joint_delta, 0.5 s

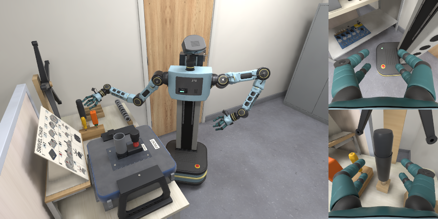R joints -4 34 99 73 63 -72 26, 185 -826 870, 79 -53 -31, -56 -83 0, 76, tips 18 -46 131, 19 46 131, -19 46 131, -19 -46 131. L joints 34 110 -100 134 145 -38 -44, 145 229 748, -5 -80 -60, -100 7 0, 59, tips 19 38 131, 19 -37 131, -19 -37 131, -19 37 131. Torso joints 598. Base. Camera 1390 50 1635, -84 -16 -52, -17 98 -2

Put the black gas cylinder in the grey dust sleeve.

R535539458397494561450499t500500500i500501500m500501500r500500500 L500500500500500500500501t500500500i500499500m500500500r500500500
